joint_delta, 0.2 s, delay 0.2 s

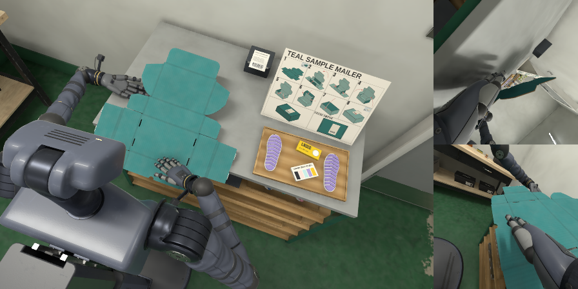R joints -8 39 -29 136 46 -62 -11, 292 -76 779, -5 19 -98, 51 85 13, 29, tips 56 104 74, 27 143 97, 5 154 101, -17 145 97, -39 122 87. L joints 44 28 -20 37 126 -97 71, 609 226 928, -3 -77 64, -16 63 76, 30, tips 56 -104 74, 27 -144 97, 4 -153 102, -18 -145 97, -39 -121 88. Torso joints 653. Base. Camera -39 -268 1856, 46 7 -88, 32 -94 10

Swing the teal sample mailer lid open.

R515499502514504476517499t500500500i500500500m500499501r500498503l499502496 L536433472471467490497499t500501501i500500499m500501501r500500501l499498497 B500500500
